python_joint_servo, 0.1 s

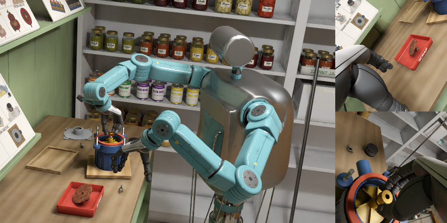R joints 105 16 -110 64 115 -114 -164, 484 -188 1031, 0 0 -100, -87 -50 0, 28, tips 15 25 125, 24 68 126, 6 68 125. L joints 59 49 -27 101 77 -89 -10, 513 271 1092, 0 -1 -100, -71 71 0, 95, tips 15 9 124, 21 -98 126, 4 -103 126. Torso joints 337. Base. Camera 861 1459 1760, -33 -88 -35, -94 31 9
right.servo_j([1.830, 0.277, -1.916, 1.110, 2.013, -1.993, -2.864])
right.gripper.move(0.028)
right.move_thumb(0.015, 0.025, 0.125)
right.move_index(0.024, 0.068, 0.126)
right.move_middle(0.006, 0.068, 0.125)
left.servo_j([1.033, 0.848, -0.463, 1.768, 1.344, -1.558, -0.172])
left.gripper.move(0.095)
left.move_thumb(0.015, 0.009, 0.124)
left.move_index(0.021, -0.098, 0.126)
left.move_middle(0.004, -0.103, 0.126)
torso.move(0.337)
base.move(0.000, 0.000, 0.000)

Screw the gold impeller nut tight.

right.servo_j([1.830, 0.277, -1.916, 1.110, 2.013, -1.993, -2.863])
right.gripper.move(0.022)
right.move_thumb(0.015, 0.030, 0.125)
right.move_index(0.024, 0.064, 0.126)
right.move_middle(0.006, 0.065, 0.125)
left.move_index(0.021, -0.103, 0.125)
